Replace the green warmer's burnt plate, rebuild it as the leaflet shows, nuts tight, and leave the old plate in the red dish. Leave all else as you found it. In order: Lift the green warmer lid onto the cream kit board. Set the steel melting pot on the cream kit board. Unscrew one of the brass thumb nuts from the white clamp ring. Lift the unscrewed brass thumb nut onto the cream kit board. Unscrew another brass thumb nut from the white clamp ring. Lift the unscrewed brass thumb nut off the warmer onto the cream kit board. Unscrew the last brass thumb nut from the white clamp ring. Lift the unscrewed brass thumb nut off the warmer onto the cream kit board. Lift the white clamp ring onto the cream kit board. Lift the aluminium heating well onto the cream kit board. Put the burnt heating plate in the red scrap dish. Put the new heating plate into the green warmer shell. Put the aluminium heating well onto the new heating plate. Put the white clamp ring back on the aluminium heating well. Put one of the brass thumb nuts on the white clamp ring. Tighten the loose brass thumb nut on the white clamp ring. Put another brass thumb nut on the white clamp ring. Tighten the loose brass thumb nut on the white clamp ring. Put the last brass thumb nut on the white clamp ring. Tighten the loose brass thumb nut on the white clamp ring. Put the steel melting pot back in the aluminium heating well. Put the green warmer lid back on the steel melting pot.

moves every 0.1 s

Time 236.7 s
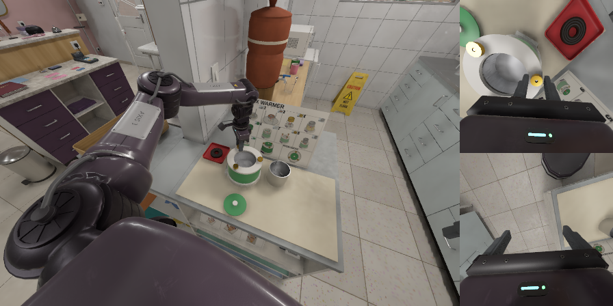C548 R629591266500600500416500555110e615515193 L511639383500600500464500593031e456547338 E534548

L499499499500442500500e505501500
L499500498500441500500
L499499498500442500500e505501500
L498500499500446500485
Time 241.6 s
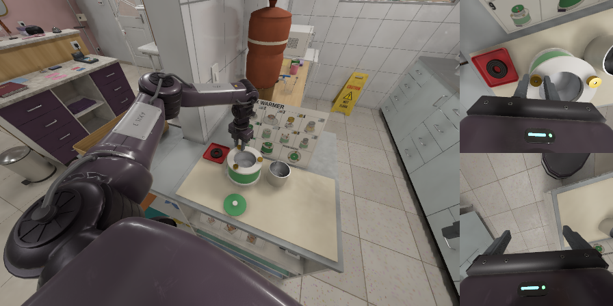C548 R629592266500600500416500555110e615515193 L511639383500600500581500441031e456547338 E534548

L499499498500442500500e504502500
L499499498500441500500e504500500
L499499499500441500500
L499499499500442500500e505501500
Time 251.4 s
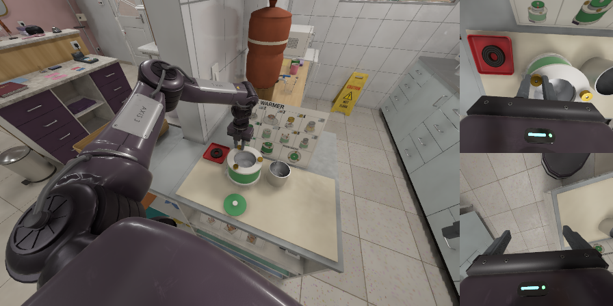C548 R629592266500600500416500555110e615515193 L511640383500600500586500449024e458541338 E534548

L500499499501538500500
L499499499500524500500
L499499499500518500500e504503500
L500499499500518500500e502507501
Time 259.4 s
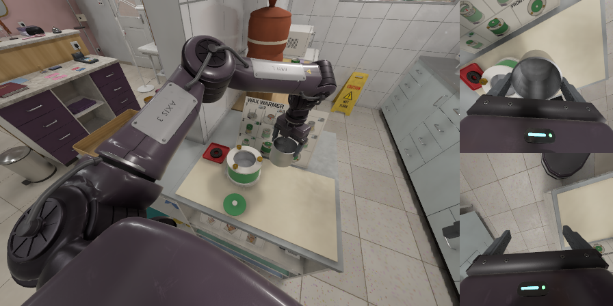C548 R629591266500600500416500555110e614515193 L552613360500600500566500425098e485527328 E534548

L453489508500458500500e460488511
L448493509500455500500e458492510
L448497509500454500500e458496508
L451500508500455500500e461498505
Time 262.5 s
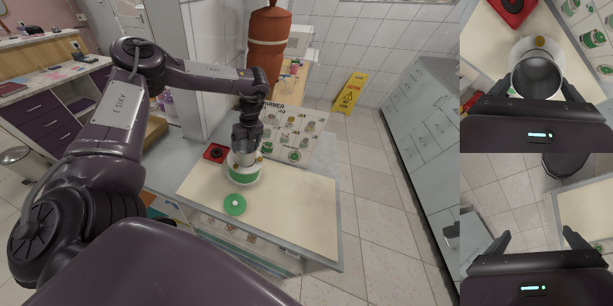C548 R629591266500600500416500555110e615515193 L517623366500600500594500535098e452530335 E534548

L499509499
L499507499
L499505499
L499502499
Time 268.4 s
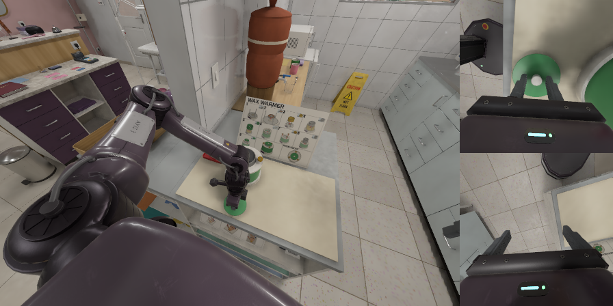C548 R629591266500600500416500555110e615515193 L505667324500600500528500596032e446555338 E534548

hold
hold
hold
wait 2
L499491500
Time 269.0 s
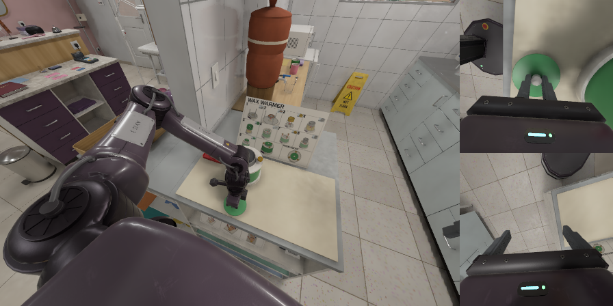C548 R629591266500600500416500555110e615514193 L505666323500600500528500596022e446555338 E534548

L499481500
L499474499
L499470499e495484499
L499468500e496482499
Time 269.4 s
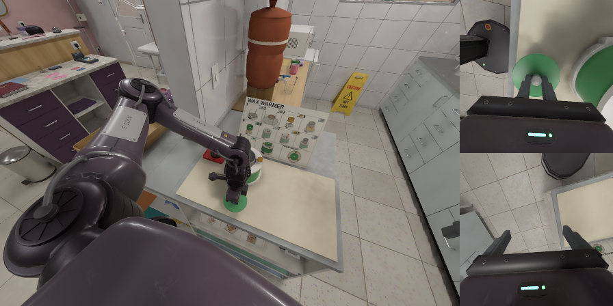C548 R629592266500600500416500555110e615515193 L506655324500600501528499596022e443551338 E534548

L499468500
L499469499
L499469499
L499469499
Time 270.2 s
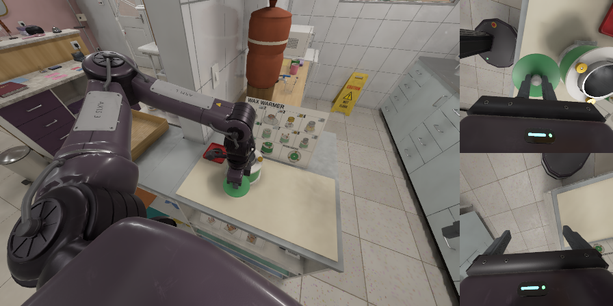C548 R630591266500600500416500555110e615515194 L507628328500600500518500598022e437536335 E534548

L511479540500475500500e510484498
L513485549500470500500e516487500
L514490553501469500500e520493502
L512496551501469500500e522501504
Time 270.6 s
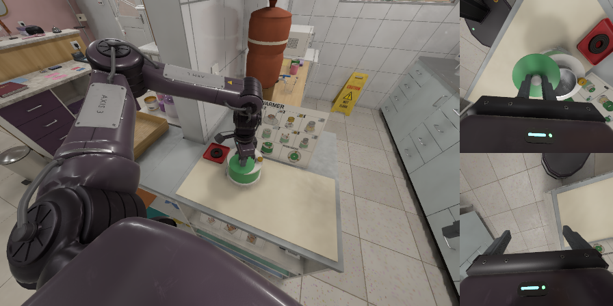C548 R629591266500600500416500555110e615514193 L512622350500600500473500596022e442530334 E534548

L511500546500471500500e524503504
L510504538500476499500
L507508529501481499500
L503510517501488500500
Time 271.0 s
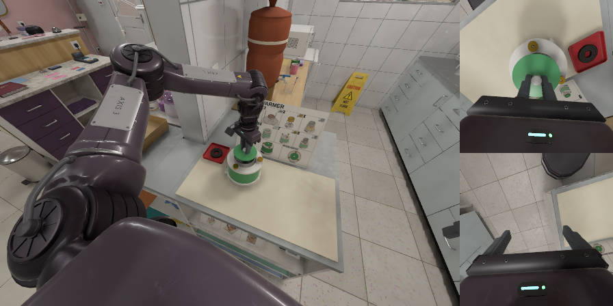C548 R629591266500600500416500555110e615515193 L516625366500600499442501581022e451533336 E534548

L501509508501495500500
L500505502
hold
L499499499500500500500
L498499499
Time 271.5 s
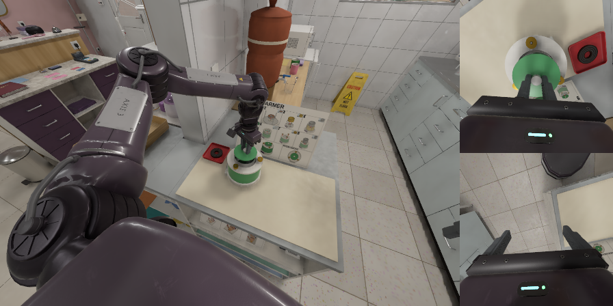C548 R629591266500600500416500555110e615515193 L517627367500600500440500580022e453534337 E534548

hold
hold
hold
L499504499
L500509499
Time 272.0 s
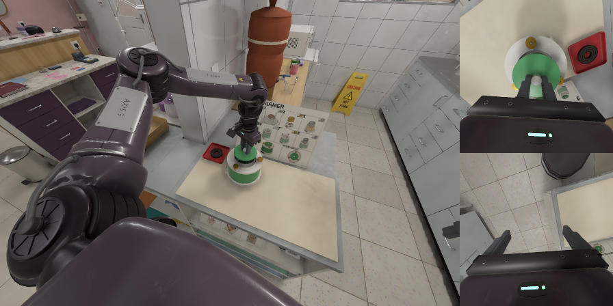C548 R629591266500600500416500555110e615515193 L517628367500600500440500580022e453535337 E534548

L500510499
L499508499
L498507499
L498506499
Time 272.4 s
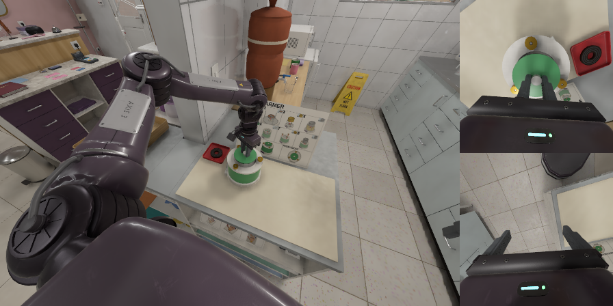C548 R629591266500600500416500555110e615515193 L517632367500600500440500580022e453537337 E534548

L499503499
L499501499
hold
hold
L499500499500500500523
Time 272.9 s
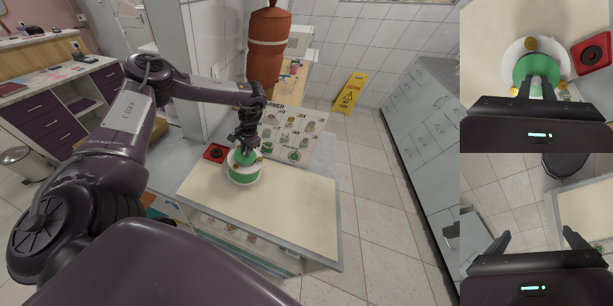C548 R629591266500600500416500555110e615515193 L517633367500600500440500580022e454537337 E534548

hold
hold
hold
hold
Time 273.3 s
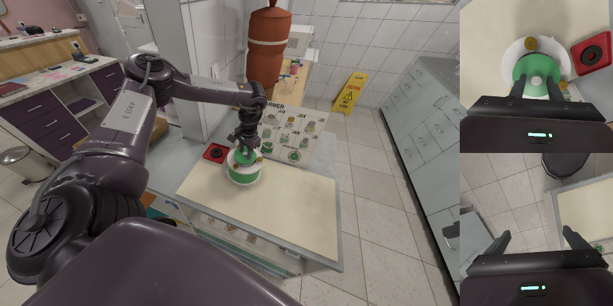C548 R629591266500600500416500555110e615515193 L517633367500600500440500580045e454537337 E534548

hold
hold
hold
L499490499
L498479499
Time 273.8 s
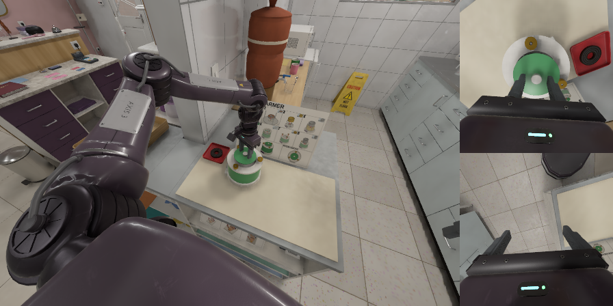C548 R629591266500600500416500555110e615515193 L517631367500600500440500580045e453537337 E534548

L497470497
L496464493500500500540e496481495
L492462486500500500540e492474492
L487464479500500500540e485475491
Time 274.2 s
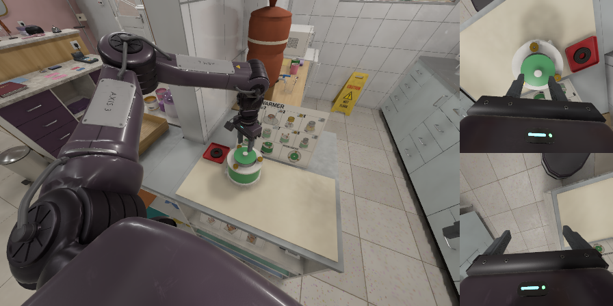C548 R629591266500600500416500555110e615515193 L514615363500600500440500580057e449528334 E534548

L482468473500500500540e480476489
L479473468499500500540e477480488
L480478469499500500531e480483488
L483482474e484486489
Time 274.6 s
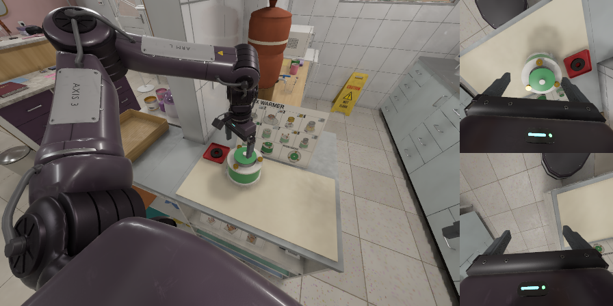C548 R629591266500600500416500555110e615515193 L507604350501600500440500580110e438519329 E534548

L488487481
L492492488
L497496494
hold
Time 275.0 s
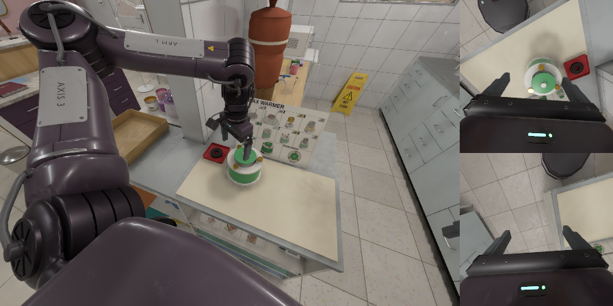C548 R630591266500600500416500555110e615515194 L504601346500600500440500580110e433517327 E534548

hold
hold
hold
hold
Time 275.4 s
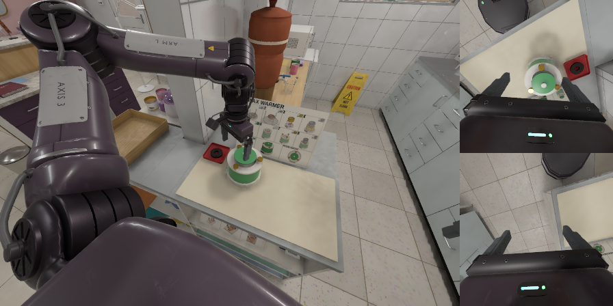C548 R629591266500600500416500555110e615515193 L504601346500600500440500580110e433517327 E534548

hold
hold
hold
hold
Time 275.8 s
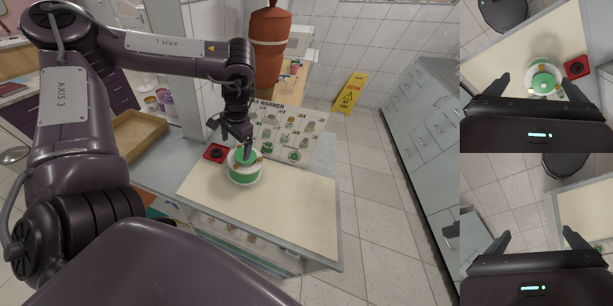C548 R629591266500600500416500555110e615515193 L504601346500600500440500580110e433517327 E534548

done
